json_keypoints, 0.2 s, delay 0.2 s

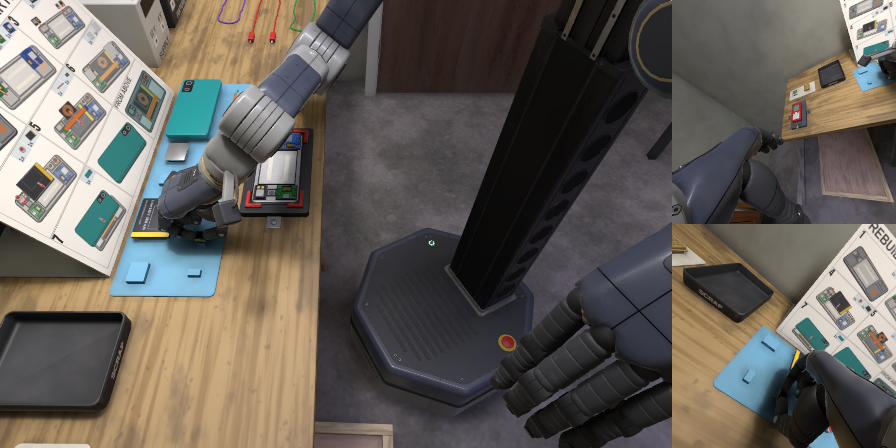R 549 -48 865, 0 0 -100, 89 -45 0, 3, tips 18 33 107, 18 58 108, 7 44 66, -10 41 59, -22 41 53. L 335 359 1116, 0 0 -100, -100 0 0, 96, tips 15 12 123, 21 -106 124, 4 -106 125, -13 -107 122, -28 -104 102. Base. Camera 536 389 1420, -26 -53 -81, -89 45 -1
{"right": {"points": [548.8, -48.2, 984.6, 538.8, -43.2, 864.5, 559.6, -53.7, 864.6], "thumb": [17.8, 32.7, 106.7], "index": [18.2, 58.4, 108.3], "middle": [6.7, 43.7, 65.9], "ring": [-9.7, 40.5, 59.0], "little": [-21.6, 40.6, 53.1]}, "left": {"points": [335.2, 359.2, 1236.1, 276.7, 358.9, 1116.4, 392.7, 358.9, 1115.9], "thumb": [15.0, 12.0, 123.1], "index": [21.1, -105.7, 124.2], "middle": [4.0, -106.2, 125.3], "ring": [-12.6, -106.9, 121.5], "little": [-28.2, -104.4, 102.2]}, "base": [0.0, 0.0, 0.000]}

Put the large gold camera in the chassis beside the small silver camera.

{"right": {"points": [499.5, -92.6, 1009.4, 491.0, -88.4, 889.3, 508.9, -97.4, 889.4], "thumb": [17.6, 34.2, 104.8], "index": [18.7, 53.5, 105.5], "middle": [6.8, 44.7, 64.1], "ring": [-10.1, 41.8, 57.8], "little": [-21.5, 41.1, 52.6]}, "left": {"points": [334.8, 359.1, 1236.3, 276.5, 358.9, 1116.4, 392.5, 359.0, 1116.2]}}
